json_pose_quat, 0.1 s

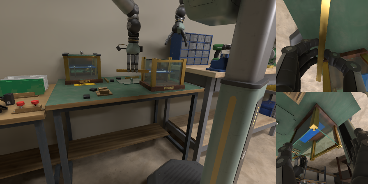R 405 -262 1089, -14 27 -95, -87 -50 -2, 126, tips 0 -76 145, 23 74 147, 0 74 147, -23 74 147. L 400 154 919, 0 0 -100, 76 -65 0, 7, tips 0 11 142, 23 -14 146, 0 -14 145, -23 -14 145. Base. Camera -238 667 1027, 72 -63 -29, -65 -76 3
{"right": {"position": [0.405, -0.262, 1.089], "rotation": [0.086, -0.855, 0.495, 0.129], "gripper": 0.126, "thumb": [0.000, -0.076, 0.145], "index": [0.023, 0.074, 0.147], "middle": [0.000, 0.074, 0.147], "ring": [-0.023, 0.074, 0.147]}, "left": {"position": [0.400, 0.154, 0.919], "rotation": [0.002, -0.908, -0.419, -0.001], "gripper": 0.007, "thumb": [0.000, 0.011, 0.142], "index": [0.023, -0.014, 0.146], "middle": [0.000, -0.014, 0.145], "ring": [-0.023, -0.014, 0.145]}, "base": [0.000, 0.000, 0.000]}

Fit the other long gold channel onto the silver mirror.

{"right": {"rotation": [0.085, -0.855, 0.495, 0.129], "thumb": [0.000, -0.075, 0.146]}, "left": {"position": [0.401, 0.154, 0.969], "rotation": [0.003, -0.908, -0.419, 0.000], "gripper": 0.000, "thumb": [0.000, -0.005, 0.134], "index": [0.023, -0.002, 0.141], "middle": [0.000, -0.003, 0.141], "ring": [-0.023, -0.004, 0.141]}}
